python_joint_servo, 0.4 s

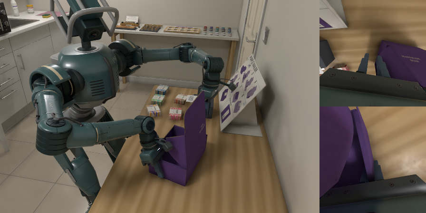R joints 93 39 -107 111 -113 68 -104, 478 -128 21, 34 4 -94, 7 -100 -1, 9. L joints 95 33 -85 82 -83 95 -127, 525 153 155, -1 -9 -100, 6 -99 9, 24. Torso joints 312. Base. Camera 822 -729 706, -44 74 -50, 85 52 1
right.servo_j([1.623, 0.673, -1.873, 1.945, -1.980, 1.184, -1.818])
right.gripper.move(0.009)
left.servo_j([1.664, 0.574, -1.479, 1.423, -1.452, 1.664, -2.221])
left.gripper.move(0.024)
torso.move(0.312)
base.move(0.000, 0.000, 0.000)

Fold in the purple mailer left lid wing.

right.servo_j([1.628, 0.662, -1.904, 1.923, -1.977, 1.162, -1.819])
right.gripper.move(0.007)
left.servo_j([1.707, 0.508, -1.533, 1.657, -1.610, 1.515, -1.927])
torso.move(0.308)
